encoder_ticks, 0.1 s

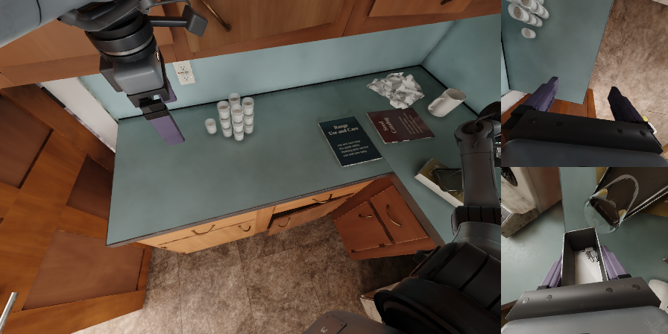R joints -22 54 55 63 43 -88 -24, 31 -947 199, -55 -52 -66, 74 6 -67, 59. L joints 144 -11 -128 65 -67 68 -122, 505 -51 473, 2 -4 -100, -96 27 -3, 94. Torso joints 764. Base. Camera 215 -36 730, 41 -27 -87, -55 -84 0
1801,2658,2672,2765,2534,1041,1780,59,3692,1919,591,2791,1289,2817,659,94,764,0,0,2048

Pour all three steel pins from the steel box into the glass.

1759,2661,2620,2778,2607,1047,1855,49,3692,1919,591,2791,1289,2817,659,94,764,0,0,2048
